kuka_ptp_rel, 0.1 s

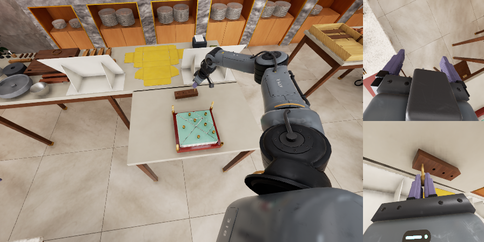R joints 59 80 -83 61 -45 8 86, 454 -732 88, 37 -8 -93, 20 98 0, 11. L joints 55 -1 -2 62 2 -87 0, 774 227 284, 50 0 -87, 0 -100 0, 94. Torso joints 456. Base. Head -61 58. Camera 193 -60 774, 25 -46 -85, -88 -48 0

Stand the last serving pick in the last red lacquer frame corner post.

R: PTP_REL {A1 1.62, A2 1.64, A3 1.38, A4 2.10, A5 -2.92, A6 -1.01, A7 -0.19}
R: GRIP(0.1)
